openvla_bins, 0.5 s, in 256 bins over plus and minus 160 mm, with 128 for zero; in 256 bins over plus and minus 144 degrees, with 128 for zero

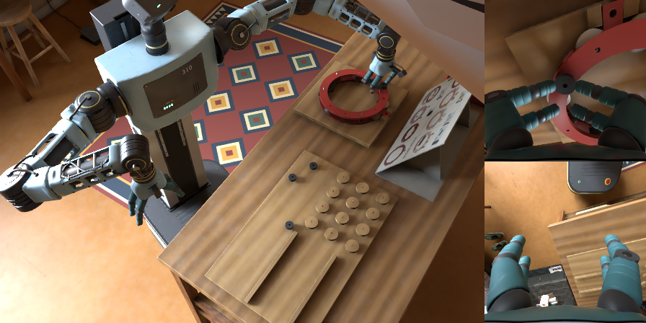R -228 109 1217, 7 58 81, 78 -54 32, 112, tips 19 -66 131, 19 66 131, -19 66 131, -19 -66 131. L 484 -271 1623, 8 58 81, -80 52 -30, 21, tips 19 19 109, 19 -19 109, -19 -15 107, -19 15 107. Base. Camera 1248, -7 -58 -81

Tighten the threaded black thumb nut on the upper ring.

128 128 128 128 128 128 255 128 128 128 128 128 128 128 128 128 128 128 128 142 130 125 132 161 174 13 128 128 128 128 129 127 128 129 128 128 128 128 128 128 128
